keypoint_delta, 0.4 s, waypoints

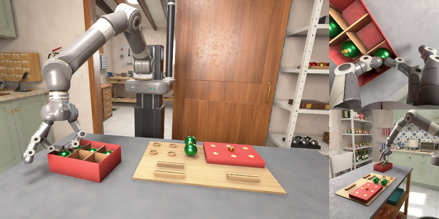R -354 296 557, 6 98 -21, -79 -8 -61, 3, tips 0 -17 158, 30 94 176, 0 9 161, -30 102 174. Camera 370, 1 24 97, 100 -3 0

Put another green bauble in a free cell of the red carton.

R500505500497500497504501503t500505497m500493497r500506496
